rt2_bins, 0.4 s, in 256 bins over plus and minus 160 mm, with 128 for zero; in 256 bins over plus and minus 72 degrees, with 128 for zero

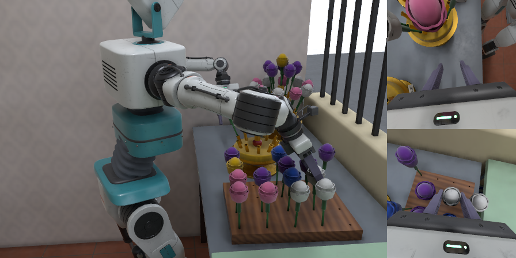R 437 -405 155, 46 -18 -87, -36 -93 1, 53. L 479 179 142, -11 -40 -91, -96 27 -1, 54. Base. Camera -320 -1118 704, 41 84 -36, 89 -45 -3

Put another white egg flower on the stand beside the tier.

0 128 128 177 129 131 129 157 128 128 128 128 128 128 147 128 128 128
